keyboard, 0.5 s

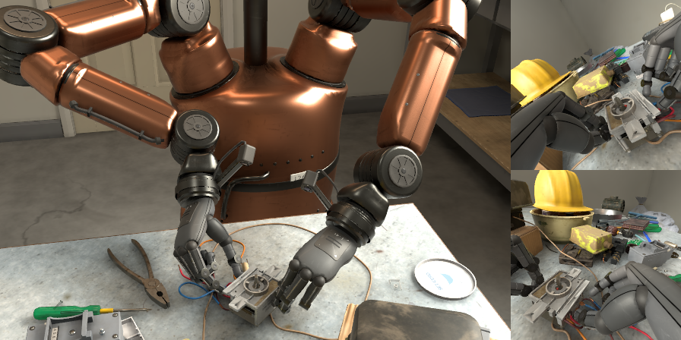R -39 488 532, 57 71 -42, -57 -2 -82, 14, tips 14 20 104, 13 57 105, 6 37 63, -8 34 56. L 34 489 489, -45 89 -13, 42 34 84, 0, tips 13 -34 104, 20 -41 105, 6 -41 105, -8 -35 50. Camera 519, 0 51 86, 100 0 0

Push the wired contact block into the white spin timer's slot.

R> a28 r19 w19 x1 thumb -1 2 0 L> d4 r21 s3
